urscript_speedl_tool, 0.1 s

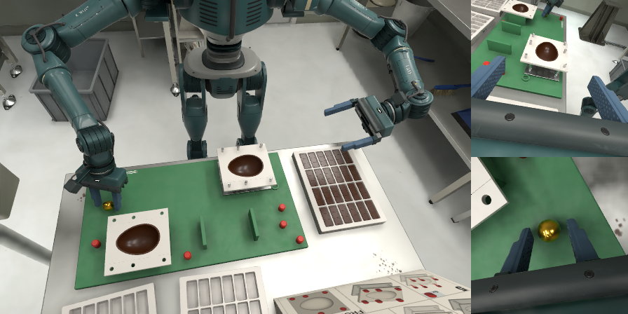R -307 724 314, -7 94 -34, -99 -1 17, 46. L 308 549 469, -93 31 -19, -20 -1 98, 110. Base. Camera 759, 5 83 55, 100 -6 0

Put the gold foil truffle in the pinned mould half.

speedl(in_tool([-0.001, 0.000, 0.003, 0.00, 0.00, 0.00]), a=5) # right
rq_move(159) # right
speedl(in_tool([0.000, 0.000, 0.000, 0.00, 0.00, 0.00]), a=5) # left
rq_move(0) # left
set_base([0.000, 0.000, 0.00])
